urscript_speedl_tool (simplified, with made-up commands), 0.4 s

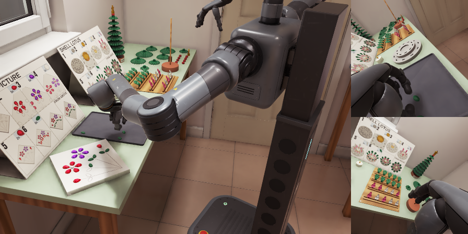R 170 359 1471, 0 100 -1, -83 0 55, 96, tips 17 -13 122, 29 106 123, 6 107 125, -18 107 121. L -194 644 1022, 9 100 0, -7 1 -100, 8, tips 17 -29 108, 25 -64 109, 6 -44 75, -13 -41 66. Camera 1455, 1 50 86, 100 -3 0

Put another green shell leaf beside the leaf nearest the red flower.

right: speedl(in_tool([0.000, 0.000, 0.000, 0.00, 0.00, 0.00]), a=5)
right: rq_move(0)
right: set_thumb([0.000, 0.000, 0.000])
right: set_index([0.000, 0.000, 0.000])
right: set_middle([0.000, 0.000, 0.000])
right: set_ring([0.000, 0.000, 0.000])
left: speedl(in_tool([-0.001, 0.014, -0.001, -0.11, -0.03, 1.21]), a=5)
left: rq_move(234)
left: set_thumb([0.000, 0.000, 0.000])
left: set_index([0.000, 0.000, 0.000])
left: set_middle([0.000, 0.000, 0.000])
left: set_ring([0.000, 0.000, 0.000])
